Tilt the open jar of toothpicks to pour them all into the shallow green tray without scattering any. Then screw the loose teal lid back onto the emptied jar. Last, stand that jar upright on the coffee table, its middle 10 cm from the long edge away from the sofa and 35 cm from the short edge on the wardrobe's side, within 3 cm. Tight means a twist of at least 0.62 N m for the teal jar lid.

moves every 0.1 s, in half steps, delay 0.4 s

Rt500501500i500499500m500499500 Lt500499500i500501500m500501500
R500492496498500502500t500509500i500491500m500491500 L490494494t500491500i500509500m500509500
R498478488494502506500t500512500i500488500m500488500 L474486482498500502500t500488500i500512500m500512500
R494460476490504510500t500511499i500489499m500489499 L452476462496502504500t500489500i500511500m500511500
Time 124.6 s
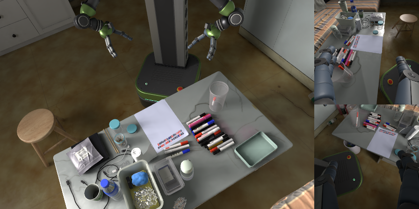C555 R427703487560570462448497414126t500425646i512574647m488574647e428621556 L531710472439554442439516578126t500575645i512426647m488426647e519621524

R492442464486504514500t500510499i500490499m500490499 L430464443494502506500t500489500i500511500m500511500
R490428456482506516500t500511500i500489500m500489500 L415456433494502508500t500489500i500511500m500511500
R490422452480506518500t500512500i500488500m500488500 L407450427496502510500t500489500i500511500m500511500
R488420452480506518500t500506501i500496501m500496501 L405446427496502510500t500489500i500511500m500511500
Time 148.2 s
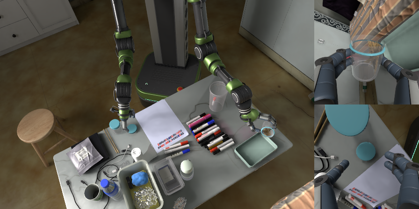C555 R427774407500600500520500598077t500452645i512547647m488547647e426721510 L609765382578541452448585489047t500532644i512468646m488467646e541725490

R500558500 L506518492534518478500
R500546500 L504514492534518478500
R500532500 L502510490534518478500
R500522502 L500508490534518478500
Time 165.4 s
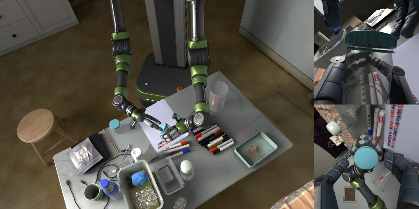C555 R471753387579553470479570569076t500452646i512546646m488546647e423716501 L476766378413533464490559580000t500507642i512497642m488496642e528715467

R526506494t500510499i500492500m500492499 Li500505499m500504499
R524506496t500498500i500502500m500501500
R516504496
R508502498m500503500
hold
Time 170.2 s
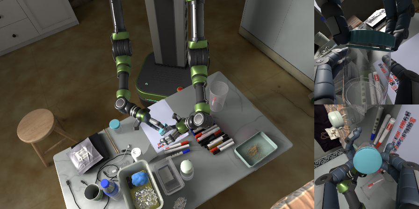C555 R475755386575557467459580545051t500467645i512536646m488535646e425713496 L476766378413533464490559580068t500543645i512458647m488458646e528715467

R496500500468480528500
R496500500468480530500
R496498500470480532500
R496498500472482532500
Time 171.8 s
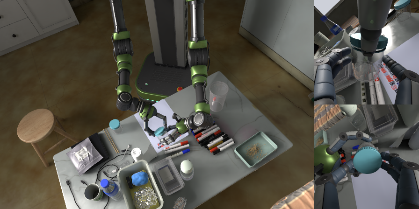C555 R472757384541576449409530471052t500467645i512536646m488535646e427711493 L476766378413533464490559580068t500543645i512458647m488458646e528715467

hold
R500498502500498502500
hold
hold
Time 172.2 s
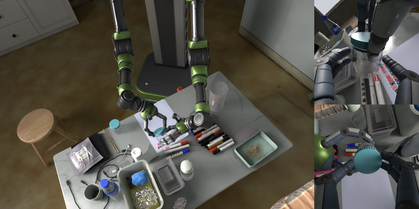C555 R471758384535577447410513459052t500467645i512536646m488535646e428710492 L476766378413533464490559580068t500543645i512458647m488458646e528715467

R498498502 Lt500496500i500504500m500504500
Lt500495500i500505500m500505500
Lt500495500i500505500m500505500
Lt500495500i500505500m500505500
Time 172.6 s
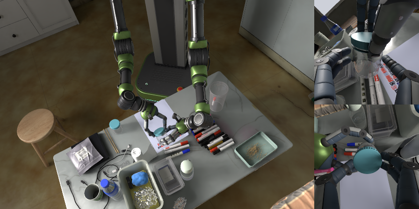C555 R471758384534578447410511458052t500467645i512536646m488535646e428710492 L476766378413533464490559580068t500543645i512458647m488458646e528715467

Lt500495500i500505500m500505500
Lt500500501i500505500m500505500
Lt500499500i500501500m500500501
Lt500487498i500508499m500508499
Lt500474493i500517496m500517496
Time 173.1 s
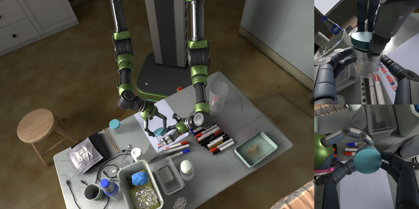C555 R471758384534578447410511458052t500467645i512536646m488535646e428710492 L476766378413533464490559580057t500538645i512464647m488463646e528715467

Lt500467488i500525493m500525493
Lt500469489
Lt500469489i500526493m500526493
Lm500527493
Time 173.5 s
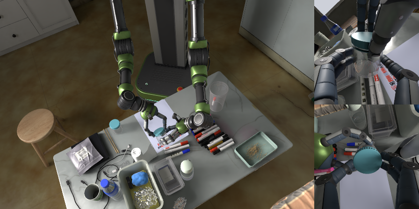C555 R471758384534578447410511458052t500467645i512536646m488535646e428710492 L476766378413533464490559580054t500536646i512466647m488465647e528715467

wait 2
R500498502506512492500
R500498502510524484500
R500498502512528482500
R498498502512526482500
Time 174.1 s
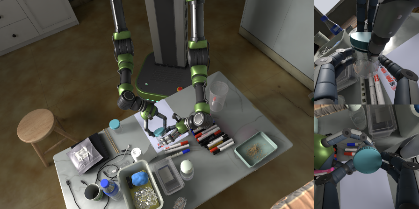C555 R471758384534578447410511458051t500467645i512536646m488535646e428710492 L476766378413533464490559580050t500533645i512467647m488465646e528715467

R498498502510522486500
R498498502508516490500 Lt500472491i500529491m500528492
hold
hold
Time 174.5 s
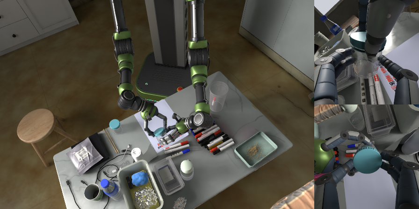C555 R471758384534578448407519468052t500467645i512536646m488535646e428711493 L476767378413534465490559580050t500533644i512466647m488465647e528715467

R498500502502506496500
hold
hold
Rt500529491
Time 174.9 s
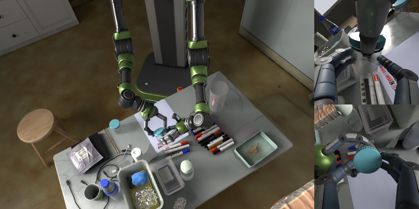C555 R471757384534578448406525476052t500467645i512536646m488535646e428712495 L476767378412535466492559580050t500531643i512465648m488464647e528714466

Lt500486497i500516497m500515497
Lt500501500i500501500m500501500
Lt500501500i500498500m500498500
Lt500502500i500497500m500497500
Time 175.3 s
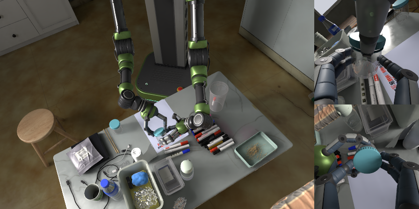C555 R471757384534578448406526477052t500467645i512536646m488535646e428712495 L476767378412535466492559581050t500531643i512465648m488464647e528714466

Lt500502500i500495500m500496500
Lt500508501i500492500m500493500
Lt500516501i500488499m500488499
Lt500516501i500491499m500491499
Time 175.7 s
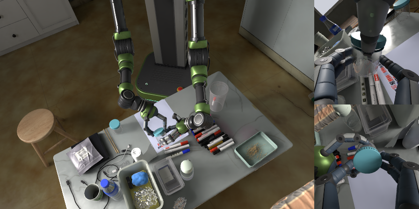C555 R471758384534578448406526478052t500467645i512536646m488535646e428712495 L476766378413534465491559580054t500534644i512464648m488463647e528714467

Lt500508500
Lt500501501
L514494508
L540484518
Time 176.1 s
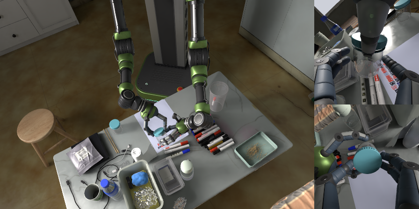C555 R471758384534578448406527479052t500467645i512536646m488535646e428712495 L476766378413533464490559580075t500546645i512454647m488454647e528715467

L566470533502496500500
L582456543504490502500
R502498514500502502500 L580446551508482506500
R506500534502504506500 L566440553514472510500
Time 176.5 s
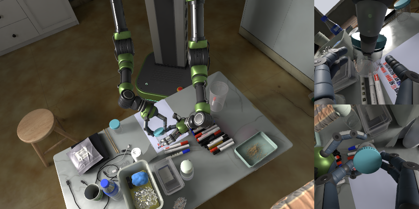C555 R471758384534578448406527479052t500467645i512536646m488535646e428712495 L478766378413533464490559580082t500550646i512451647m488451646e528715467

R512506564506508510500 L552436552518466512500
R515510596510512514500 L540436550522464512500
R521512618512516518500 L534434544524462512500
R525512628514518520500 L528436538526462512500
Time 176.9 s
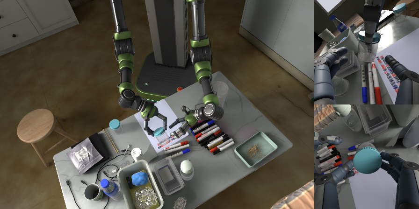C555 R471758384533579448406526479052t500467645i512536646m488535646e428712496 L491759385415533459483556581082t500550646i512451647m488451646e532720477

R527514628514520520500 L522436530526464514500
R529514628516522518500 L516436522528466514500
R531514628516522518500 L506436512528466514500
R535512628518524518500 L496438504530468512500
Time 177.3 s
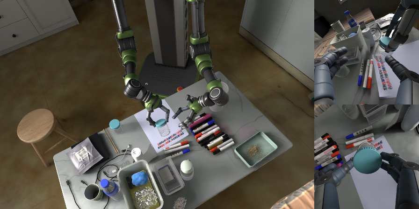C555 R474760400523584450403519487052t500467645i512536646m488535646e429720509 L498748392423534446462544581082t500550646i512451647m488451646e533726492

R539512626520526516500 L482440492532468512500
R545512624522530514500 L468440480534470512500
R551510614524532512500 L458446468534476510500
R559508600526534508500 L454456464530482508500
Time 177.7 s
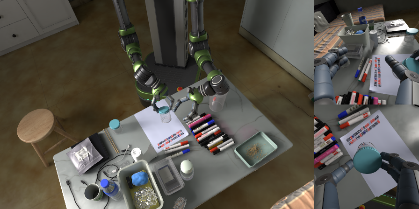C555 R478762419509589455400509499052t500467645i512536646m488535646e430726526 L501739395432538438445529578082t500550646i512451647m488451646e532728500

R563504576530534502500 L456468466524486504500
R568498551532534496500 L462478472518490502500
R568494519534530490500 L474486480
R568492491534528486500 L486492490
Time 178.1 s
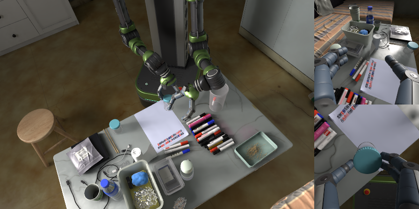C555 R486765443492595468402498519052t500467645i512536646m488535646e430728536 L496729392441547435429509570082t500550646i512451647m488451646e532727498

R560498474530522484500
R546514472524516486500
R528530480514510490500 L498498502500500500500
R512538490508506494500
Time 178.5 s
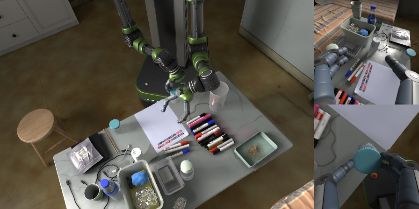C555 R497765451490599488407495536052t500467645i512536646m488535646e435727533 L490725387444553437426501567082t500550646i512451647m488451646e530726491

R504534496
R500528500 L500498502
R500520500
R500514502
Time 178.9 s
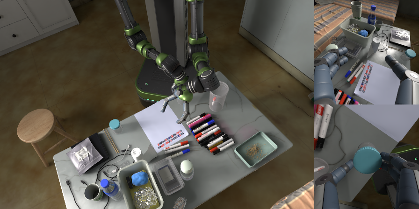C555 R505768447496600502410496544052t500467645i512536646m488535646e442724524 L490725386444553437426500567082t500550646i512451647m488451646e530726491

R500508502
hold
hold
Rt500522495i500479495m500480495
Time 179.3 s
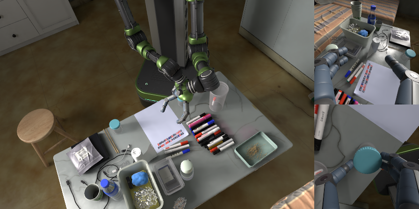C555 R505772446497600503411496545052t500467645i512536646m488535646e442724523 L490725386444553437426500567082t500550646i512451647m488451646e530726491

Rt500508499i500493499m500493499
Rt500499500i500501500m500501500
Rt500498500i500502500m500502500
Rt500497500i500503500m500503500
Rt500497500i500504500m500504500
Rt500487500i500511500m500512500
Ri500508500m500510500
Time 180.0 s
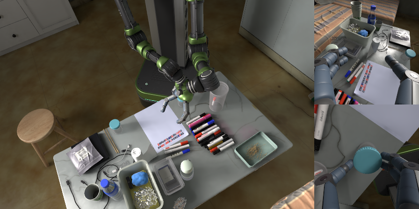C555 R506773446497600503411496545055t500465645i512538646m488536646e442724523 L490725386444553437426500567082t500550646i512451647m488451646e530726491

hold
Rt500497500m500502500
R498496500
R498480500
